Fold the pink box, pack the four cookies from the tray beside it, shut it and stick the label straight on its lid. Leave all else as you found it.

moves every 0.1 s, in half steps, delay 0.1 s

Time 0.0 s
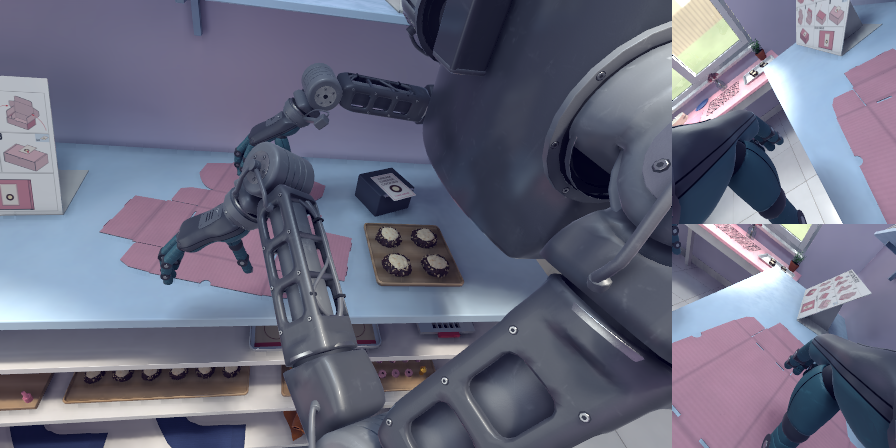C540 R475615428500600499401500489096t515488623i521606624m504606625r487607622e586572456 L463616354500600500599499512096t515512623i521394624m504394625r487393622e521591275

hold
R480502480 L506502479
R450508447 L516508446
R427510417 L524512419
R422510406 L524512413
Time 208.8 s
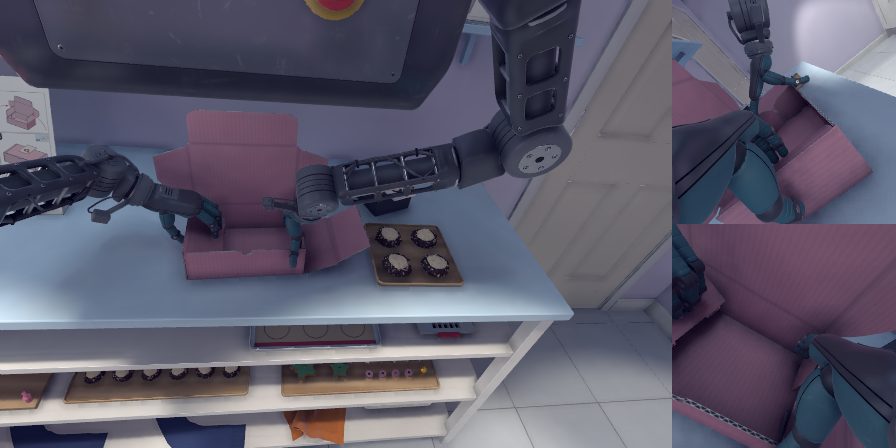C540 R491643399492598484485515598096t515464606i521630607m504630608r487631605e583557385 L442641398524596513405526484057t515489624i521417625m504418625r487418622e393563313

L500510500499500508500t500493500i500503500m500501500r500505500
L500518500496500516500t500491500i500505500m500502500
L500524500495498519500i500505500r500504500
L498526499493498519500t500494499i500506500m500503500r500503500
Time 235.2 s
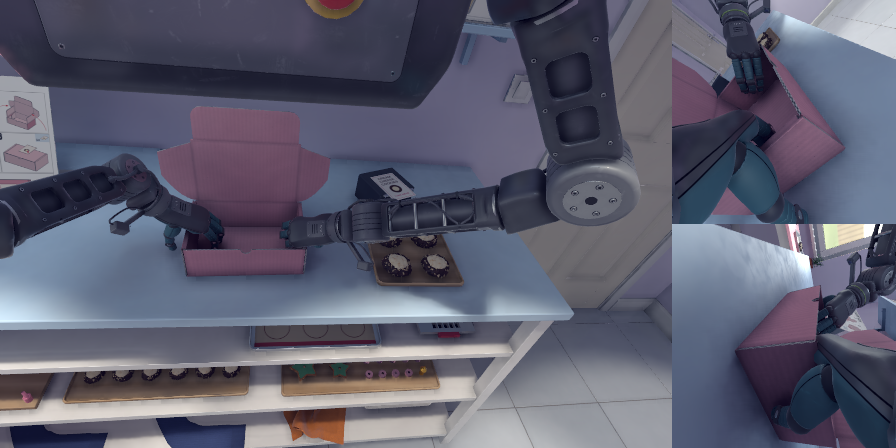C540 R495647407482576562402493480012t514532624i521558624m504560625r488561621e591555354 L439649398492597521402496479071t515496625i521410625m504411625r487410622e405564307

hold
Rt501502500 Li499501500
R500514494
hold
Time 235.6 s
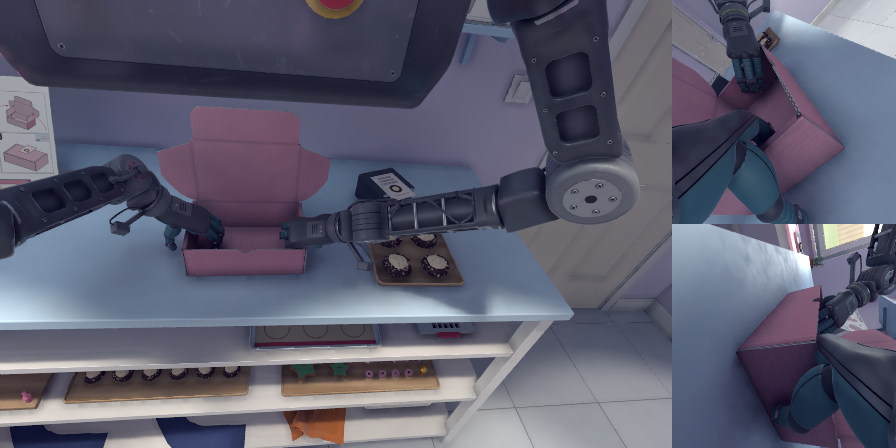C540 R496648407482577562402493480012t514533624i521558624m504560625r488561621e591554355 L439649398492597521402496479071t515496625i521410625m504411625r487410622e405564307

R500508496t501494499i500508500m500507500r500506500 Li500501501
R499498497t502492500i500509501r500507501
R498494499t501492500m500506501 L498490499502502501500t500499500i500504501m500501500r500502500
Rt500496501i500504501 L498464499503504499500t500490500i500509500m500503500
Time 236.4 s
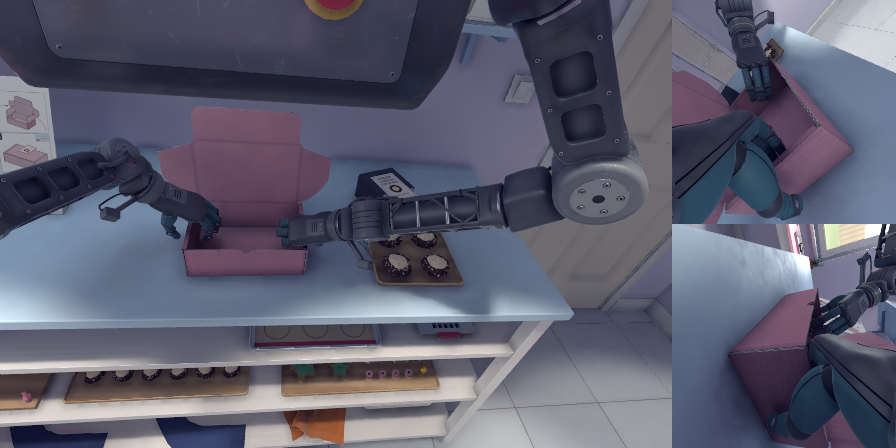C540 R495641406482577562402493480032t515523624i521570625m504570625r488571622e597550359 L438637398495597525401499484033t516471623i521428624m504419625r487413622e401561304

R504434482481502495500t500494500i500505500m500506500r500505500 L494448481502504494500t499516502i500492501m500500501r500506500
R507434481477502493500 L490450475502502494500m500503500r500504500
R514442486473506492500t500494500i500505500m500505500r500505500 L471452470500502489500
R524452488474510495500 L438454466496504482500
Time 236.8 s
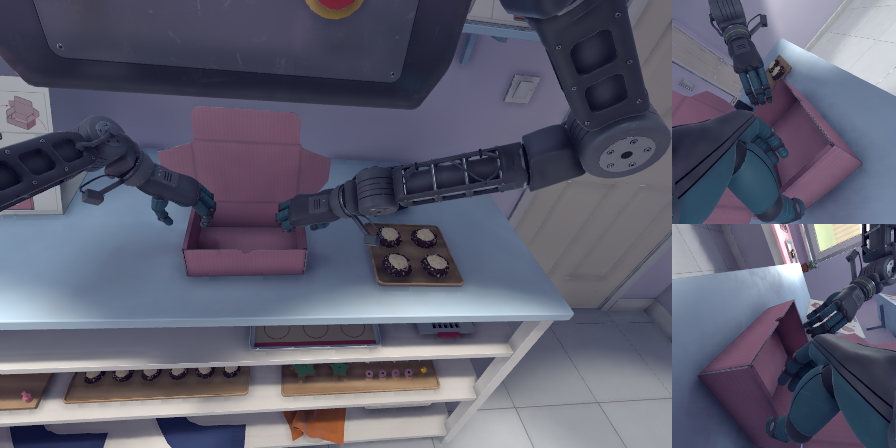C540 R497628402485585550402494482044t515517624i521576625m504577625r488576622e605540375 L437626395500596526401504486053t515487624i521419626m504419625r487419622e396556298

R534468489477516498500t500495500i500506500m500505500r500506500 L405460462494504476500t500502500i500498500m500498500r500498500
R550486493483524500500t500496500r500504500 L388468468493504474500
R563502496487532500500t500494500i500505500m500505500r500505500 L383478471491504473500t500505500i500495500m500495500r500495500
R570510496491536501500t500496500 L380480472491506473500
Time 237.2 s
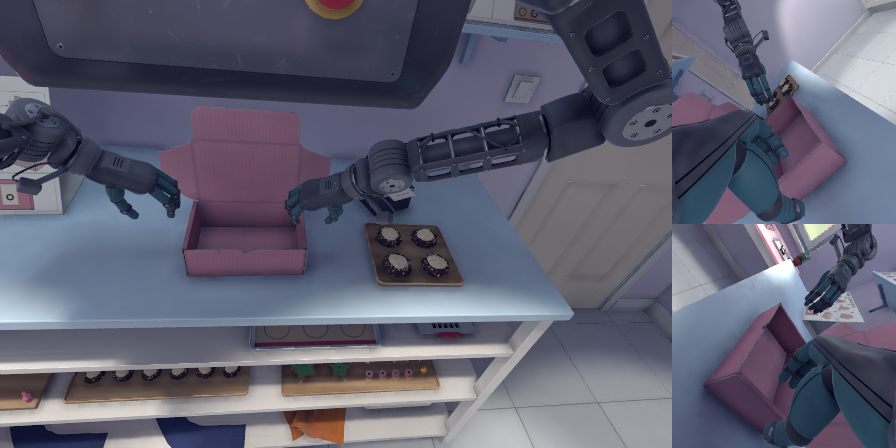C540 R505623399493592538400494496055t515512624i521582625m504582625r488582622e610532373 L420618387517596522403519489056t515488625i521418626m504418625r487417622e383547295

R571514499492538503500t500495500i500505500m500505500r500505500 L403484479493504478500
R574516498492538503500r500504500 L449492489
R575516498493538502500t500494500i500506500m500506500r500506500 L488500498500500496500
R575514498493538502500t500496500
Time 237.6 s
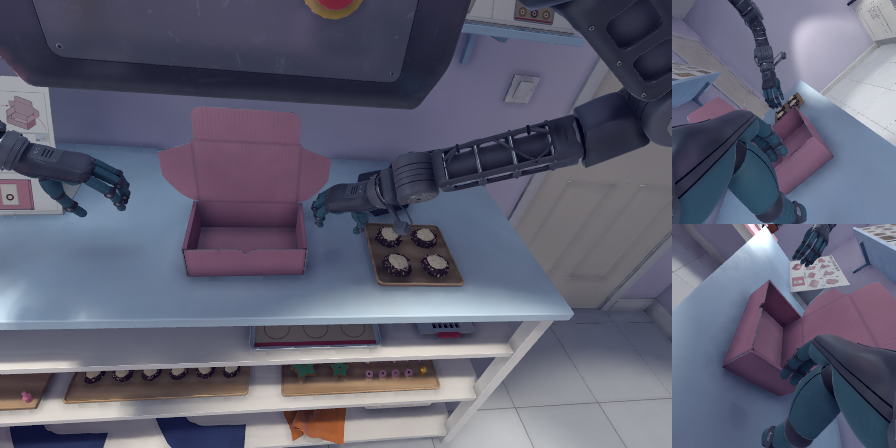C540 R520626399501594533403493523065t515507624i521587625m504587625r487588622e614526362 L405616384529594518405531490062t515492625i521415626m504415625r487414622e378545296

R573514500493538502500t500494500i499505500m500506500r500505500e511472466
R573514500493538502500
R574514502493538502500t500494500i500505500m500505500r500505500
R574516498491538501500
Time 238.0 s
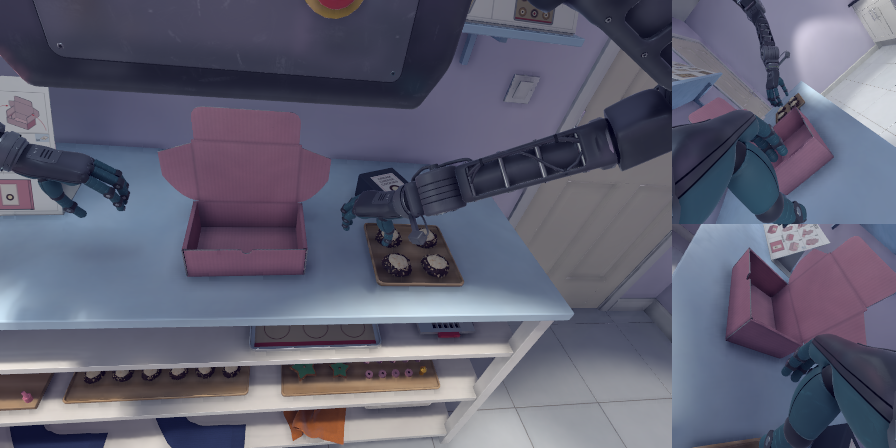C540 R535629399507596526412494548077t515501624i521593626m504593625r487593622e616520355 L405616384529594518405531490062t515492625i521414626m504414625r487414622e378545296

R573514500491538501500t500495500i500506500m500505500r500506500
R573514500493538502500i500504500e508476495
R558510498495530502500e508480507
R530506501
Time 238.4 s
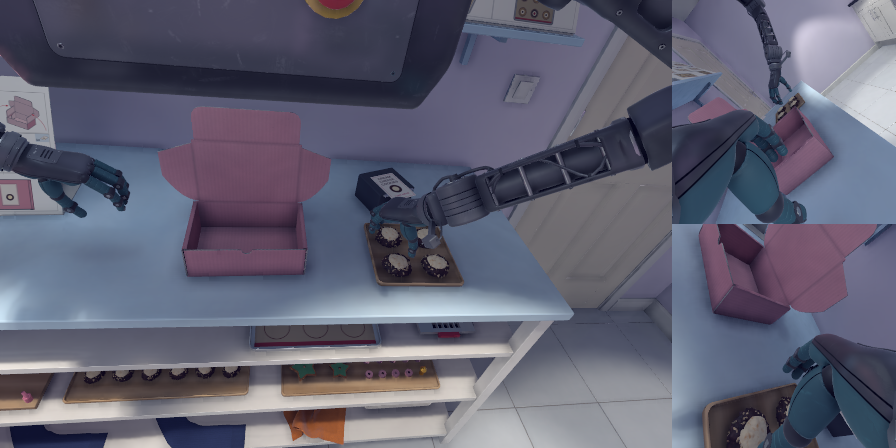C540 R550632398512598518428496569089t515495624i521599626m504598625r487599622e618516354 L405616384529594518405531490062t515492625i521414626m504414625r487414622e378545296

hold
L498500499
R500500500
hold
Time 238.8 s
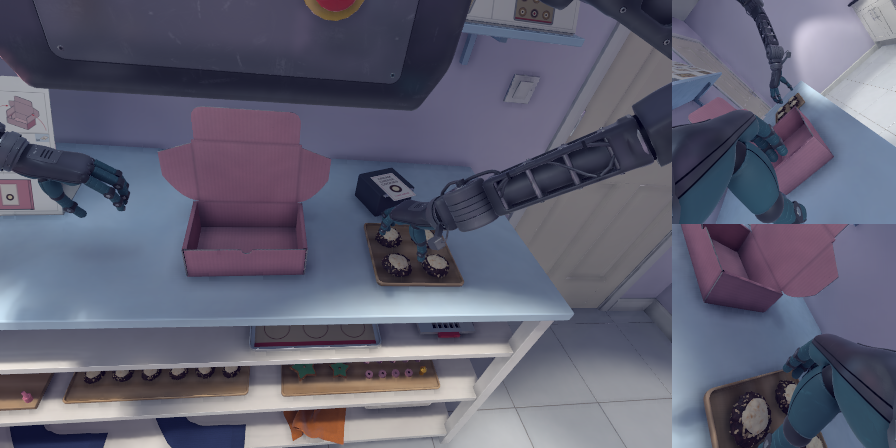C540 R552632398512598517431496572089t515495624i521599626m504599625r487600622e618515354 L405616384529594518405531490062t515492625i521414626m504414625r487414622e378545296

hold
R501502498 L500502500
R501504498
L500502500
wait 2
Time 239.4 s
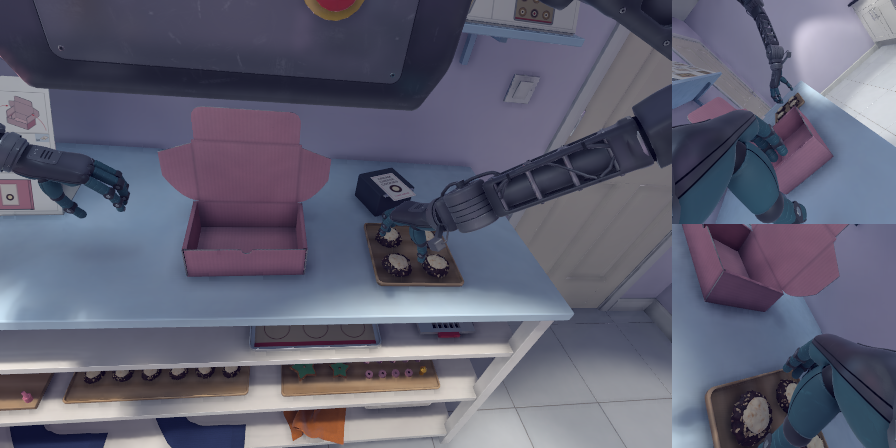C540 R552633398512598517430496572089t515495624i521599626m504599625r487600622e618516354 L405616384529594518405531490062t515492625i521414626m504414625r487414622e378545296

hold
Rt500499500i500501500r500499500
Rt500497500i501503500m500502500r500483499
Rt500495499i502505499m501505500r501455485
Rt501495499i502505499m502507500r502445461
Rt501496499i502503499r502461448
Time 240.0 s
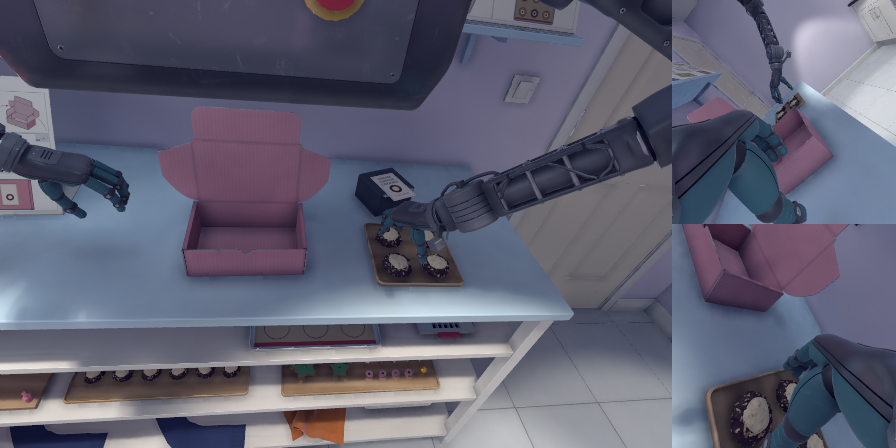C540 R552633398512598517430496572096t515490624i523603625m505603625r488555606e618516354 L405616384529594518405531490062t515492625i521414626m504414625r487414622e378545296

Rr502485461
Rt500499500
Rr500500495
R500502500r500500498
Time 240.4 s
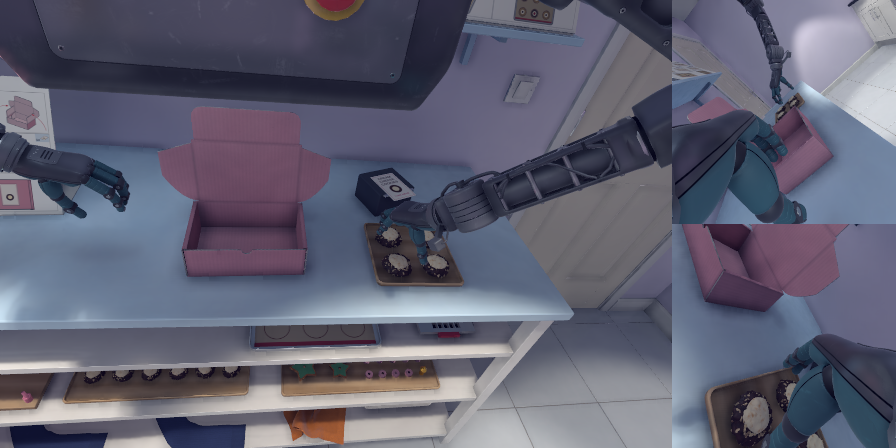C540 R552633398512598517430496572096t515487623i524606624m506606625r490540567e618516354 L405616384529594518405531490062t515492625i521414626m504414625r487414622e378545296

R500510500t500506502i500497501m500496500r500500498
R500522500500502500500t500505501r500500499
R500528500t500505502m500498501
R501530498t500510502i500495501m500495500r500501498
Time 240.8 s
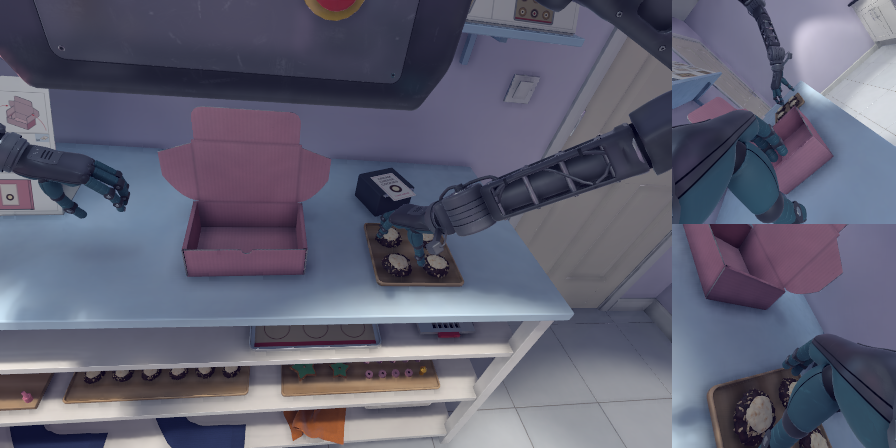C540 R552636398513598517431496572096t515492624i524603625m506603625r490540566e616519351 L405616384529594518405531490062t515492625i521414626m504414625r487414622e378545296

R502530501t500502501i500497501m500499500r500500501
R503532499t500504501i500498501m500497500r500500499
R502536501t500498499i500498500m500497500r500500501
R502540501t499500499i500498500m500495500
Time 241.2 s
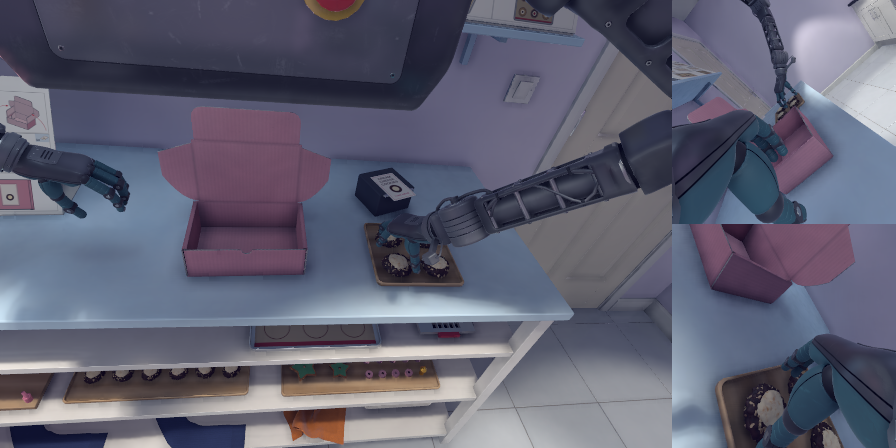C540 R553643398513598517431496572087t516498626i524599626m506599626r490540565e613525347 L405616384529594518405531490062t515492625i521414626m504414625r487414622e378545296

R501536503i500495499m500496500r500500501
R501530503t500502499i500496498m500495500
R501520503t500503500m500496500
R502514501t500504500i500500499
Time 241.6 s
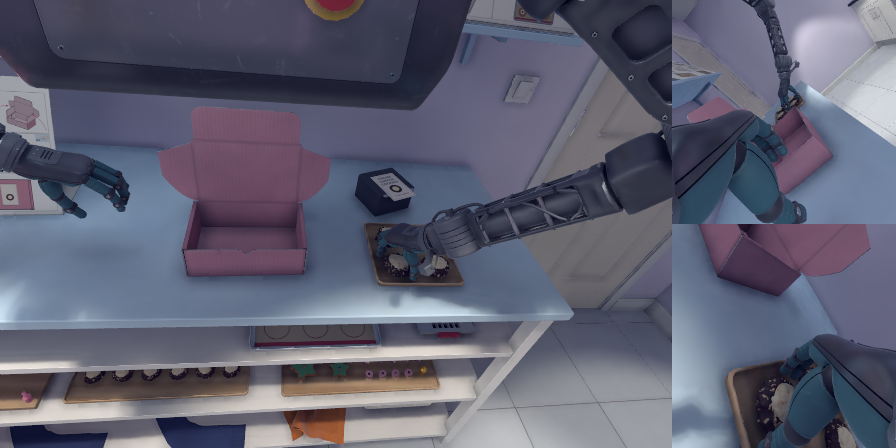C540 R553649398512598517431496572079t515499624i523592626m506593625r490540566e610530344 L405616384529594518405531490062t515492625i521414626m504414625r487414622e378545296

R502508501t500504500i501500500m500498500
Rt500510501i500497501m500495500r500500498
Rt501516501i500493501m500492500r500500497
R499502502500500500500i499493500m500493499r500500497
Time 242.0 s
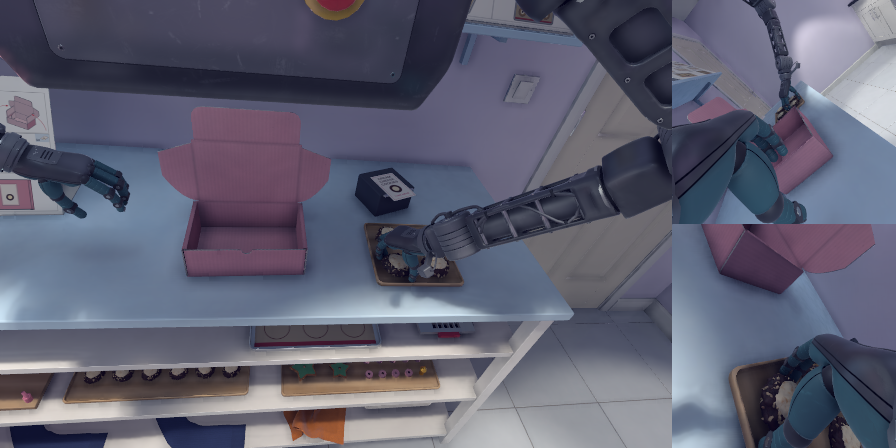C540 R553650398513598516431497572072t515502625i524590626m506588625r490540564e610530344 L405616384529594518405531490062t515492625i521414626m504414625r487414622e378545296

Rt501518500i499492500m500494499r500500497
Rt502515499i500493500m500495499r500500497
Rt502516499i500494500m500492499
Ri500493500m500490499r500500497
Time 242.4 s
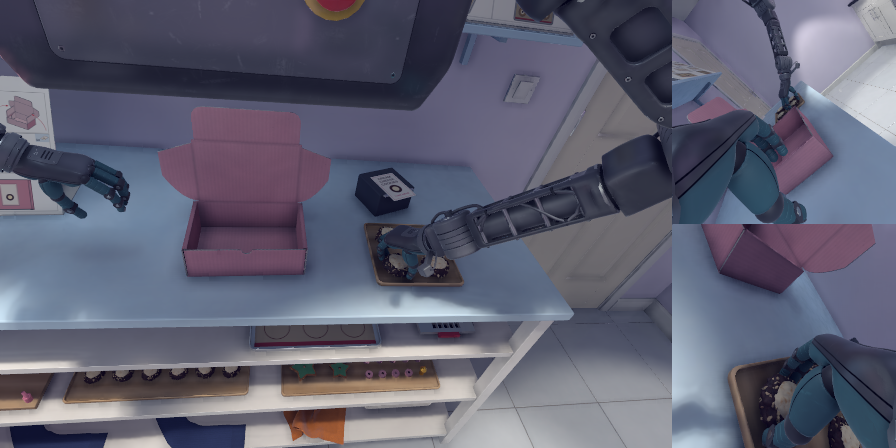C540 R553650398513598516431497572062t514509625i523585626m506586625r490540560e610530345 L405616384529594518405531490062t515492625i521414626m504414625r487414622e378545296

R500504500t501516498
Ri500493499r500501497
hold
R500496500t501517498i500492499m500490498r500501498
R498480499
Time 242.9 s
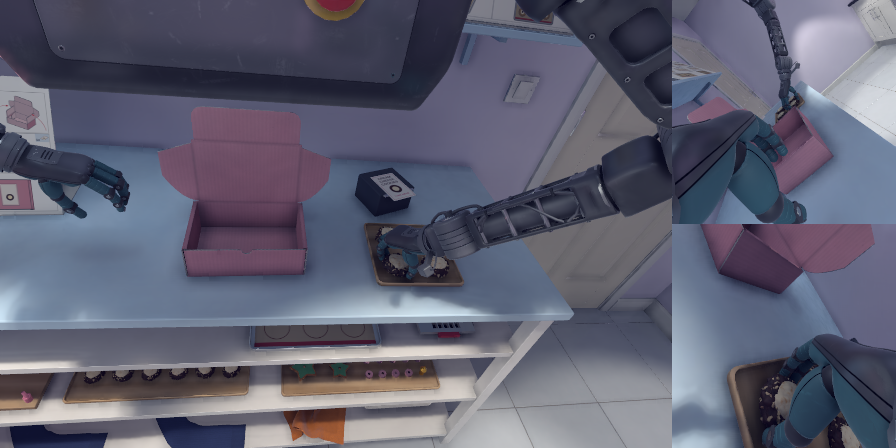C540 R553650398513598516431497572061t514509624i524585625m506585625r490541557e610530344 L405616384529594518405531490062t515492625i521414626m504414625r487414622e378545296

R493454502502498501500
R482426502502492501500i499493500m500490499r500502499e537440548
R454414504500480500500e536442569
R413424510500462500500
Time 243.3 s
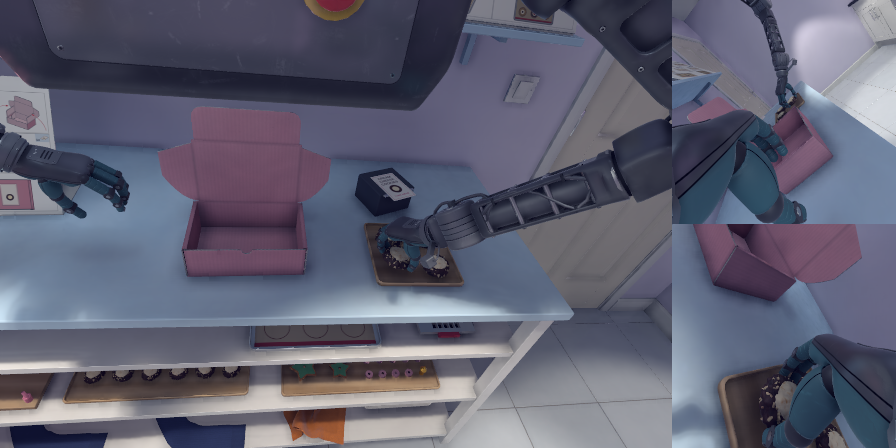C540 R551639399512598517428496570061t514509624i524584625m506585625r490543556e616521353 L405616384529594518405531490062t515492625i521414626m504414625r487414622e378545296

R381440511500448500500
R372450511500444500500
R374454512498446499500e483538556 L500500500
R371460513498450499500e472558541
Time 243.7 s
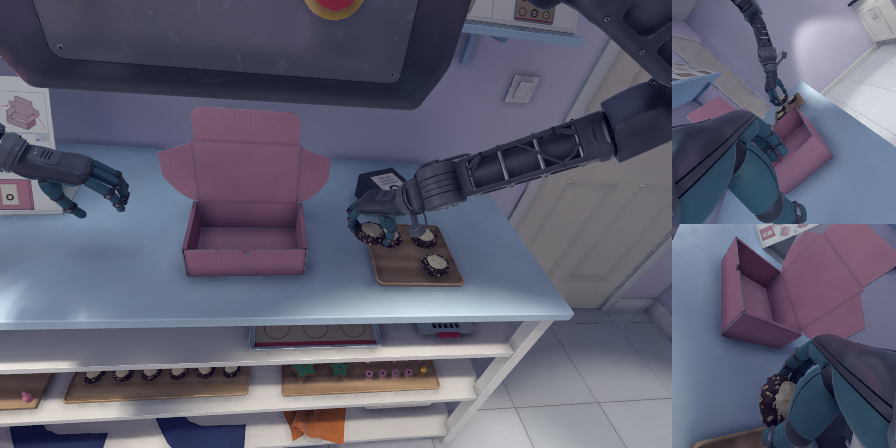C540 R528627401506598521409497542061t514509624i524584625m506585625r490543556e615524366 L405616384529594518405531490062t515492625i521414626m504414625r487414622e378545296

R363466512499454502500e457578535
R358476513499460502500e439592543
R354486513497468501500
R352496513498476499500
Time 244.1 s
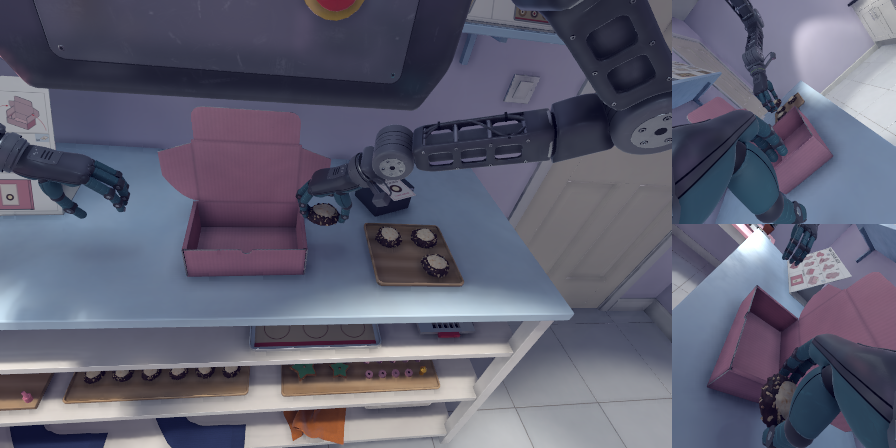C540 R500621403499598521401497513061t514509624i524584625m506585625r490543556e603542374 L405616384529594518405531490062t515492625i521414626m504414625r487414622e378545296

R353504515500480500500
R354506513499482502500
R360512515499484502500
R381532515500486500500
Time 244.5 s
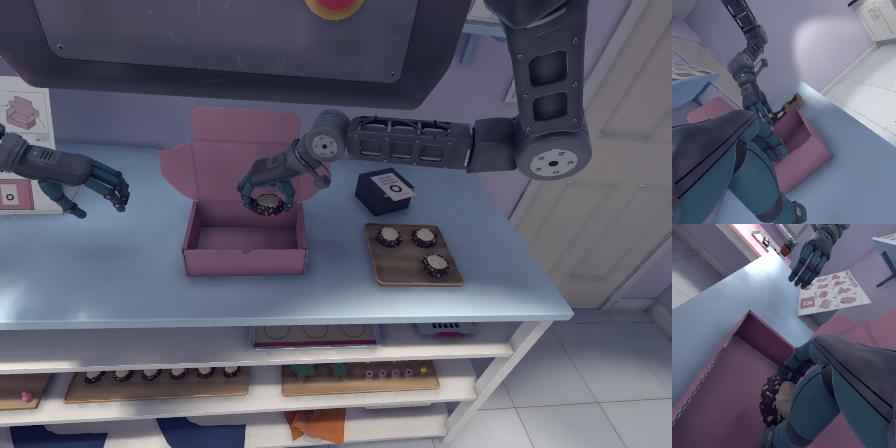C540 R470621406496598521400497498061t514509624i524584625m506585625r490543556e580559383 L405616384529594518405531490062t515492625i521414626m504414625r487414622e378545296

R411558514500490500500
R450580513
R479588509499498502500
R497578507
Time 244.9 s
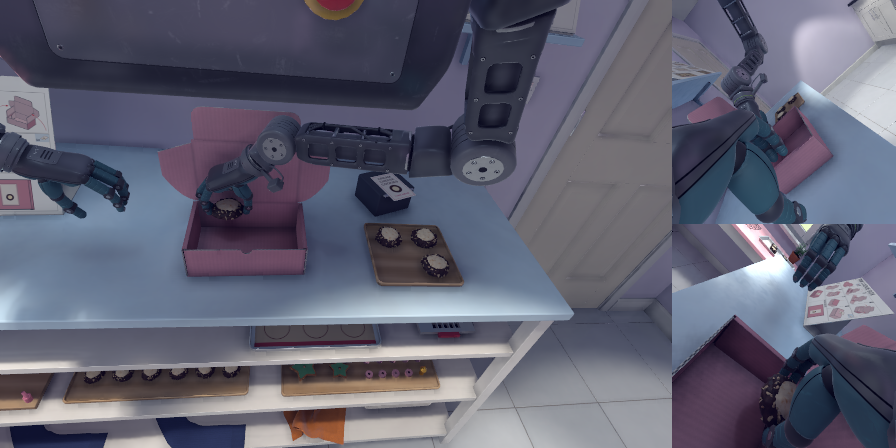C540 R454634409496598520400497492061t514509624i524584625m506585625r490543556e565565387 L404616384529594518405531490062t515492625i521414626m504414625r487414622e378545296

R502560505
R499544502
R502534501
R502530501
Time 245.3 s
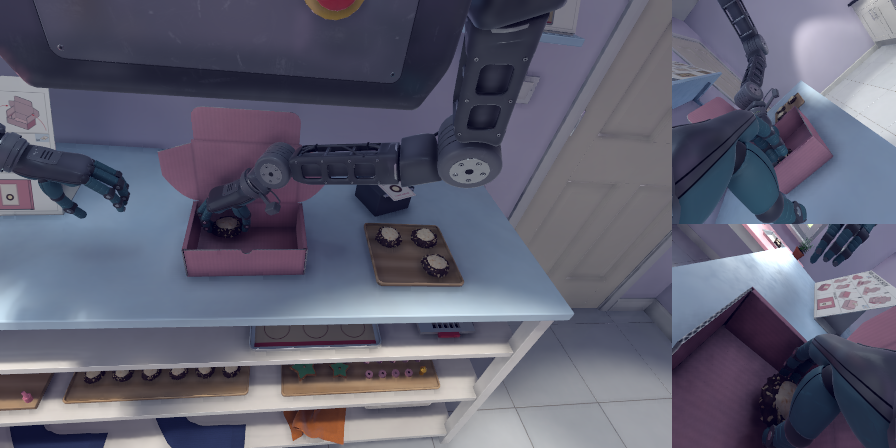C540 R454646410495598520400496492061t514509624i524584625m506585625r490543556e562566387 L405616384529594518405531490062t515492625i521414626m504414625r487414622e378545296

R500526500
R500516500
hold
hold
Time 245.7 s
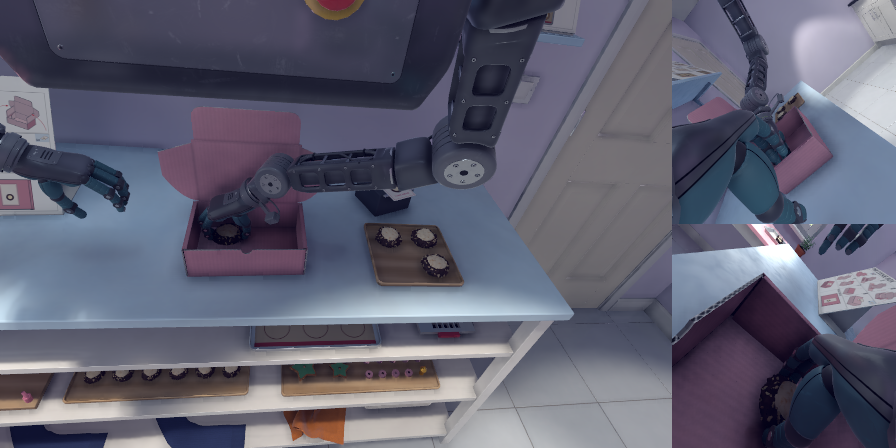C540 R454650410495598520400496492061t514509624i524584625m506585625r490543556e561567387 L405616384529594518405531490062t515492625i521414626m504414625r487414622e378545296

Rt501516499i500494500
Rt500508500i500497500m500495499
Rt500499500i500501500m500501500
Rt500498500i500502500m500502500
Rt500496500i500504500m500504500
Rt501492500i500507500m500507500r500499503
R500502500t501492500i500508500r500497506
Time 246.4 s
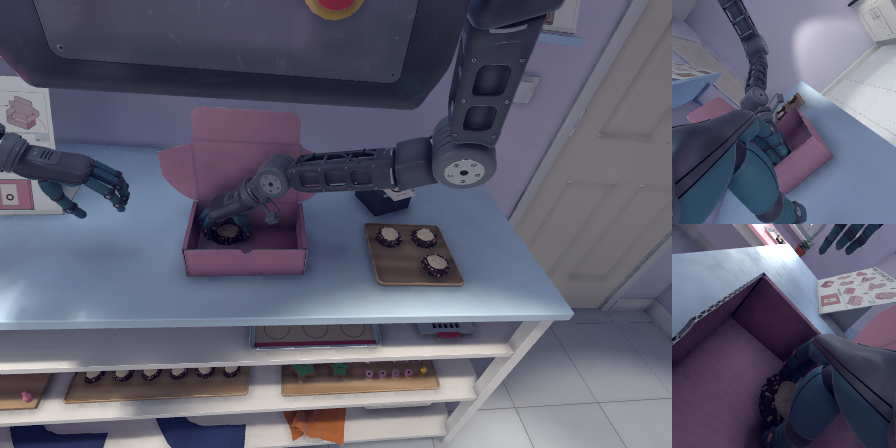C540 R454650410495598520400496492067t514506624i524587626m506588625r490543556e561567387 L405616384529594518405531490062t515492625i521414626m504414625r487414622e378545296

Rt501493500i500505500m500503500r500497506
Rt502496500i500501500r500498506
R499482497i500499500r500500505
R500452494t501505500m500498500
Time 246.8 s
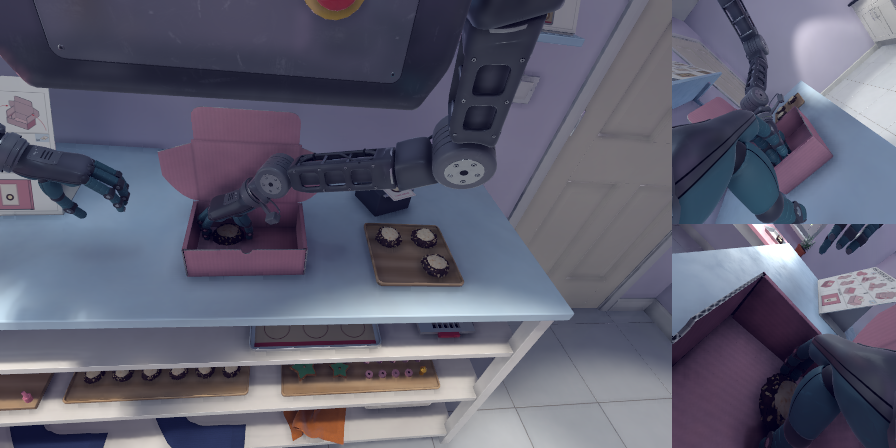C540 R454650410495598520400496492079t515499624i524593626m506592625r490540563e561566386 L405616384529594518405531490062t515492625i521414626m504414625r487414622e378545296

R502420488t500513501i499496501m500495500r500500499
R507400481t500519501i499493501m500492500r500500497
R530396477500502500500t500497500i500501500m500502500r500500501
R562404476498508499500t500493499i501502499m500504500
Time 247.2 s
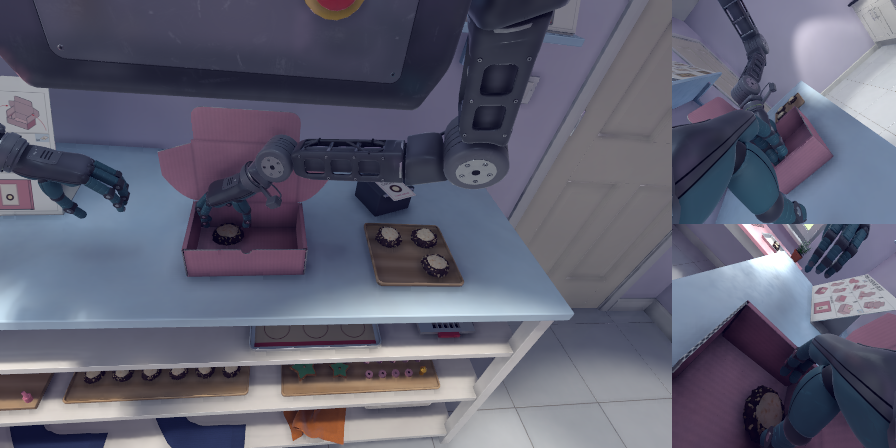C540 R455633407495598520400496492060t515512625i523588626m506587625r490540563e569564385 L405616384529594518405531490062t515492625i521414626m504414625r487414622e378545296

R601430482498514499500t500488499i501505499m500507500
R630464489498518499500t500495499m500503500
R647488496497520501500t500496500i500503500m500503500
R650496499497520501500t500499500i500501500m500501500
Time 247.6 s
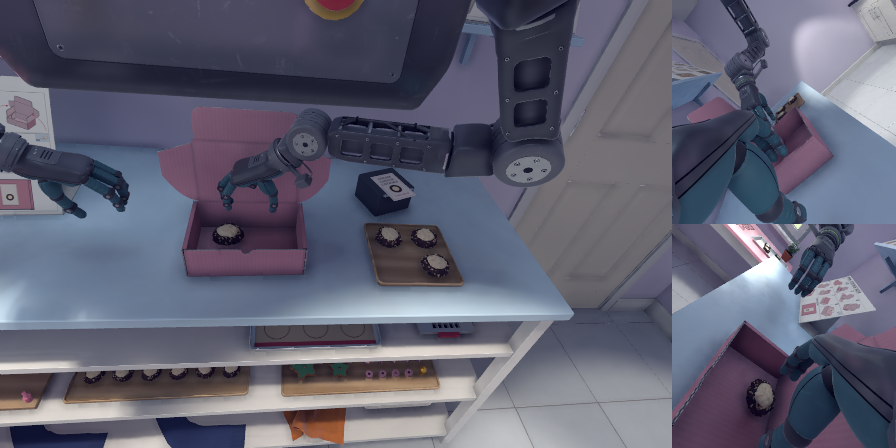C540 R476621404497598520400496502077t515501624i524593625m506593625r490541566e592553378 L405616384529594518405531490062t515492625i521414626m504414625r487414622e378545296

R649498501497522501500t500497500i500502500m500502500
R648500504497524501500t500499500
R646508515496528500500t500498500i500502500m500502500
R643518528496532500500
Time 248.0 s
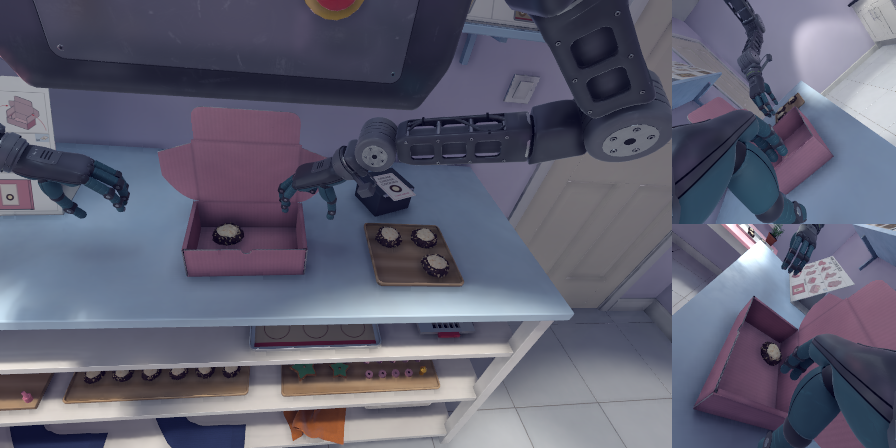C540 R507620404498598517402495518082t515498624i524595625m506595625r490541566e611531372 L405616384529594518405531490062t515492625i521414626m504414625r487414622e378545296

R638530541496536500500t500498500i500502500m500502500
R633538550496540500500
R630542558495542502500t500498500m500502500
R627544561493544502500t500499500
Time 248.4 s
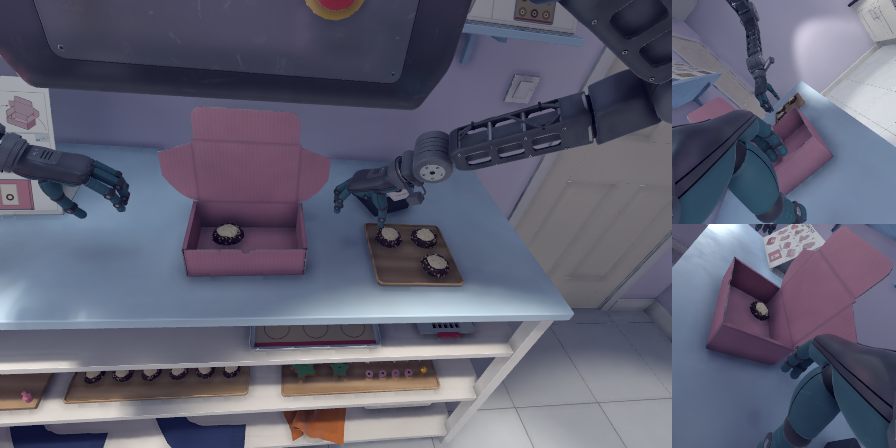C540 R534627413502599514410496543086t515496624i524598625m506597625r490541566e617520367 L405616384529594518405531490062t515492625i521414626m504414625r487414622e378545296

R598534546496534500500
R548518525498518499500
hold
hold
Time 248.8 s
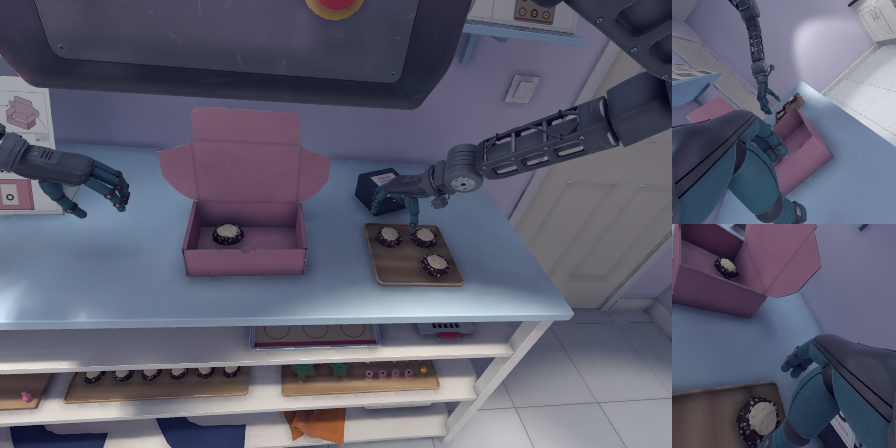C540 R550633420503599510420497560087t515496624i524598625m506598625r490541566e617519365 L405616384529594518405531490062t515492625i521414626m504414625r487414622e378545296

hold
hold
R500504500
R501528503
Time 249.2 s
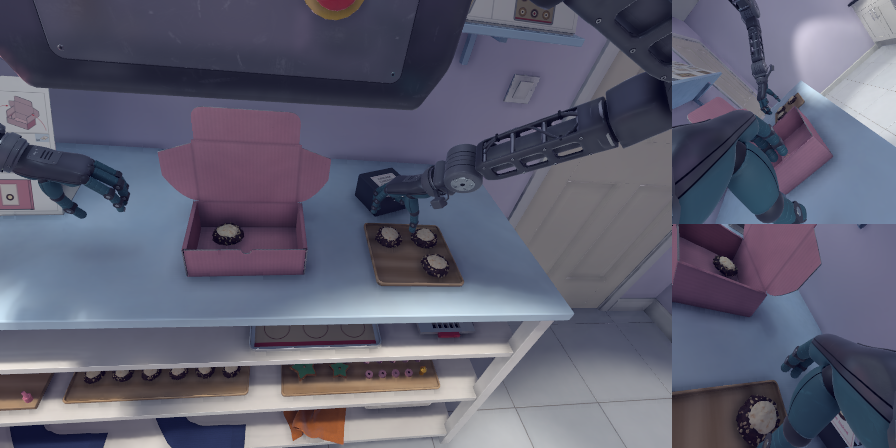C540 R550633420503599510420497560087t515496624i524598625m506598625r490541566e617519364 L405616384529594518405531490062t515492625i521414626m504414625r487414622e378545296

R504552506t500502500m500499500
R504564506t500507501i499497500m500497500r500500499
R506560507t500503500m500496500r500499500
R503548503t500505500r500500499
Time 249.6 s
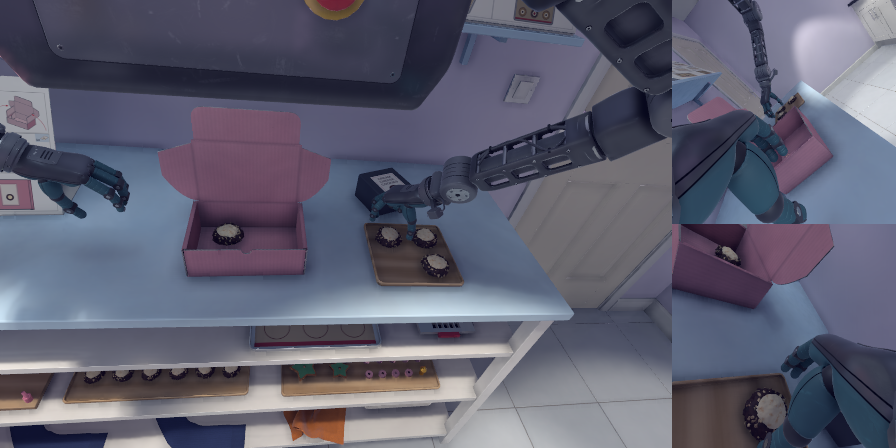C540 R551643421503599510420497560082t515499625i524596626m506596625r490541566e613528365 L405616384529594518405531490062t515492625i521414626m504414625r487414622e378545296

R501536503t500502500i500497500m500496500r500500501
R500524500t500504500r500501500
R502514501t499500500r500500501
R500506500t500506500i500498500m500497500r500500499
